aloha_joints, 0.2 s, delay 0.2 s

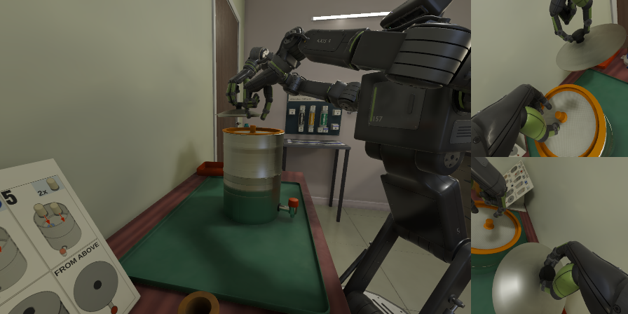R joints 125 70 -102 99 95 -73 16, 496 -352 381, 0 0 -100, 97 24 0, 28, tips 15 24 124, 23 66 125, 7 69 125, -10 43 56, -22 41 51. L joints 96 6 -75 84 70 -73 37, 510 -130 337, 5 -4 -100, -74 67 -6, 18, tips 15 -23 125, 15 -70 125, 6 -44 75, -10 -40 66, -22 -39 60. Torso joints 471. Base. Camera 766 503 359, -28 -93 -23, -96 28 1
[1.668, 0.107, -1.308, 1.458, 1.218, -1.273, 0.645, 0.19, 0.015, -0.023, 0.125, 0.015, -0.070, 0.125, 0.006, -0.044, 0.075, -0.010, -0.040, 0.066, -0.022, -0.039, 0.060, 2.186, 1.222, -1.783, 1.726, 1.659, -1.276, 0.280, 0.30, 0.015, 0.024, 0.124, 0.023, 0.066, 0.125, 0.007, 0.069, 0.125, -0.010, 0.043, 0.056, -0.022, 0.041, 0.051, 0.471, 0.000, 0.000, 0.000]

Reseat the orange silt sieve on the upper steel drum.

[1.676, 0.042, -1.308, 1.339, 1.267, -1.297, 0.574, 0.19, 0.015, -0.023, 0.125, 0.015, -0.070, 0.125, 0.006, -0.044, 0.074, -0.010, -0.040, 0.066, -0.021, -0.039, 0.060, 2.188, 1.220, -1.782, 1.728, 1.657, -1.278, 0.284, 0.14, 0.018, 0.052, 0.115, 0.022, 0.056, 0.122, 0.006, 0.053, 0.119, -0.010, 0.043, 0.056, -0.021, 0.041, 0.052, 0.471, 0.000, 0.000, 0.000]
